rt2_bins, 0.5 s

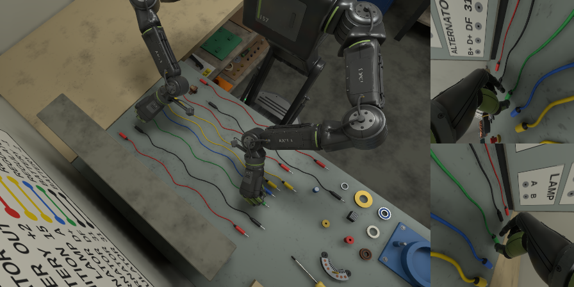R 557 -257 25, 3 -64 -77, 100 3 1, 9, tips 15 30 125, 15 63 126, 6 44 74, -10 40 66, -21 39 59. L 544 290 24, -1 64 -77, -100 -3 -1, 9, tips 15 -30 125, 15 -64 126, 6 -44 74, -10 -40 66, -21 -39 59. Base. Camera 732 302 922, -26 -27 -93, -64 77 -5

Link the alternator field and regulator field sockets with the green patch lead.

0 128 128 117 128 128 128 230 128 128 128 128 128 128 128 128 128 128 128 128 128 128 128 128 128 117 128 128 128 230 128 128 128 128 128 128 128 128 128 128 128 128 128 128 128 128 128 128
